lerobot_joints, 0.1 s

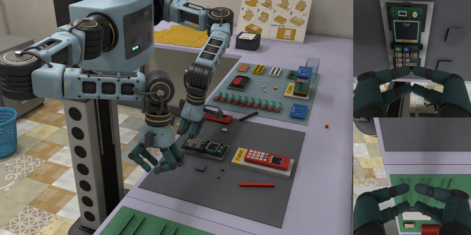R joints 78 91 -84 120 81 -88 29, 372 -419 927, 0 -12 -99, 100 0 0, 7, tips 19 -12 110, 19 12 109, -19 12 109, -19 -12 109. L joints 86 -5 -105 83 -85 76 -1, 345 -112 851, -13 1 -99, 2 -100 -1, 2, tips 19 8 109, 19 -10 110, -19 -7 108, -19 7 108. Torso joints 690. Base. Camera 713 -1099 1492, -34 81 -48, 92 39 0
{"right_j1.pos": 78.3, "right_j2.pos": 91.4, "right_j3.pos": -84.3, "right_j4.pos": 120.2, "right_j5.pos": 80.9, "right_j6.pos": -88.4, "right_j7.pos": 29.3, "right_grip.pos": 7, "right_thumb_x.pos": 18.6, "right_thumb_y.pos": -12.0, "right_thumb_z.pos": 109.5, "right_index_x.pos": 18.6, "right_index_y.pos": 11.7, "right_index_z.pos": 109.2, "right_middle_x.pos": -18.6, "right_middle_y.pos": 11.6, "right_middle_z.pos": 108.6, "right_ring_x.pos": -18.6, "right_ring_y.pos": -12.1, "right_ring_z.pos": 109.2, "left_j1.pos": 85.6, "left_j2.pos": -5.5, "left_j3.pos": -104.9, "left_j4.pos": 83.0, "left_j5.pos": -85.4, "left_j6.pos": 75.5, "left_j7.pos": -1.2, "left_grip.pos": 2, "left_thumb_x.pos": 18.6, "left_thumb_y.pos": 8.3, "left_thumb_z.pos": 109.3, "left_index_x.pos": 18.6, "left_index_y.pos": -10.4, "left_index_z.pos": 109.6, "left_middle_x.pos": -18.6, "left_middle_y.pos": -6.9, "left_middle_z.pos": 108.3, "left_ring_x.pos": -18.6, "left_ring_y.pos": 6.8, "left_ring_z.pos": 108.4, "t1.pos": 690.3, "forward.pos": 0.0, "left.pos": 0.0, "turn_left.pos": 0.0}

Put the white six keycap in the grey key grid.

{"right_j1.pos": 78.3, "right_j2.pos": 91.4, "right_j3.pos": -84.3, "right_j4.pos": 120.2, "right_j5.pos": 80.9, "right_j6.pos": -88.3, "right_j7.pos": 29.3, "right_grip.pos": 7, "right_thumb_x.pos": 18.6, "right_thumb_y.pos": -12.8, "right_thumb_z.pos": 109.3, "right_index_x.pos": 18.6, "right_index_y.pos": 11.8, "right_index_z.pos": 109.1, "right_middle_x.pos": -18.6, "right_middle_y.pos": 11.1, "right_middle_z.pos": 108.4, "right_ring_x.pos": -18.6, "right_ring_y.pos": -11.6, "right_ring_z.pos": 109.0, "left_j1.pos": 83.7, "left_j2.pos": -6.6, "left_j3.pos": -106.4, "left_j4.pos": 81.3, "left_j5.pos": -86.9, "left_j6.pos": 73.7, "left_j7.pos": -2.6, "left_grip.pos": 0, "left_thumb_x.pos": 18.6, "left_thumb_y.pos": 6.4, "left_thumb_z.pos": 108.1, "left_index_x.pos": 18.6, "left_index_y.pos": -6.4, "left_index_z.pos": 106.6, "left_middle_x.pos": -18.6, "left_middle_y.pos": -5.7, "left_middle_z.pos": 107.4, "left_ring_x.pos": -18.6, "left_ring_y.pos": 5.5, "left_ring_z.pos": 107.5, "t1.pos": 690.4, "forward.pos": 0.0, "left.pos": 0.0, "turn_left.pos": 0.0}
